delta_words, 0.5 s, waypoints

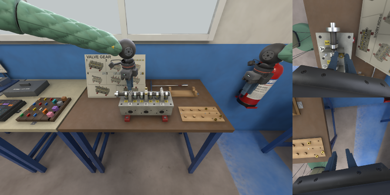R 559 380 506, 0 100 0, 99 0 14, 28. L -92 368 544, 0 100 0, 23 0 97, 21. Base. Head 0 39. Camera 532, 0 64 77, 100 0 0

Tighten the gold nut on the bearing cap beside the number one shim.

R right 0 L right 0 cw 6 close 21 B500500500
